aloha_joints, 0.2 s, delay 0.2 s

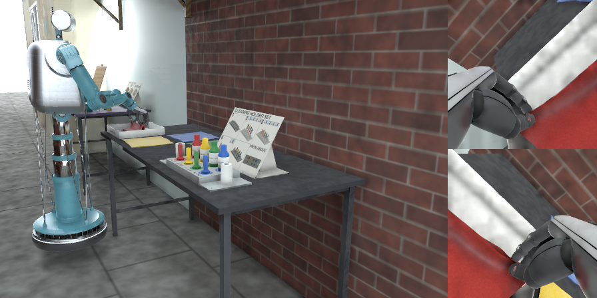R joints 25 10 -43 84 -5 -65 46, 504 -90 74, 5 0 -100, 100 -1 5, 2, tips 17 40 123, 22 58 126, 4 57 125. L joints 22 11 -38 86 -4 -63 40, 505 110 74, 5 0 -100, -100 1 -5, 1, tips 16 -42 122, 20 -58 125, 4 -56 124. Torso joints 439. Base. Camera -420 -2751 532, 49 84 -22, 86 -51 0
[0.390, 0.192, -0.657, 1.498, -0.075, -1.105, 0.705, 0.01, 0.016, -0.042, 0.122, 0.020, -0.058, 0.125, 0.004, -0.056, 0.124, 0.434, 0.183, -0.745, 1.474, -0.093, -1.134, 0.806, 0.02, 0.017, 0.040, 0.123, 0.022, 0.058, 0.126, 0.004, 0.057, 0.125, 0.439, 0.000, 0.000, 0.000]

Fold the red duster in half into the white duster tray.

[0.440, 0.156, -0.654, 1.339, -0.097, -0.979, 0.715, 0.00, 0.018, -0.062, 0.113, 0.020, -0.041, 0.118, 0.004, -0.051, 0.122, 0.481, 0.142, -0.744, 1.311, -0.124, -1.010, 0.822, 0.00, 0.018, 0.061, 0.114, 0.020, 0.040, 0.118, 0.004, 0.049, 0.121, 0.439, 0.000, 0.000, 0.000]
